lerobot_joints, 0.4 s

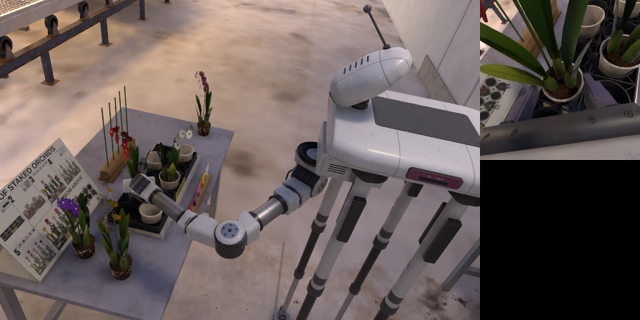R joints -61 80 90 88 67 48 45, 867 6 118, 39 -66 -64, -86 -51 0, 76. Torso joints 678. Base. Camera 376 998 1107, 9 -79 -61, -97 -20 13
{"j1.pos": -60.6, "j2.pos": 80.1, "j3.pos": 90.4, "j4.pos": 88.4, "j5.pos": 67.2, "j6.pos": 48.4, "j7.pos": 44.5, "grip.pos": 69, "t1.pos": 678.2, "forward.pos": 0.0, "left.pos": 0.0, "turn_left.pos": 0.0}

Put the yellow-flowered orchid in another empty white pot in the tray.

{"j1.pos": -67.2, "j2.pos": 85.3, "j3.pos": 89.7, "j4.pos": 93.8, "j5.pos": 67.6, "j6.pos": 48.6, "j7.pos": 37.4, "grip.pos": 69, "t1.pos": 678.2, "forward.pos": 0.1, "left.pos": -0.2, "turn_left.pos": 0.0}
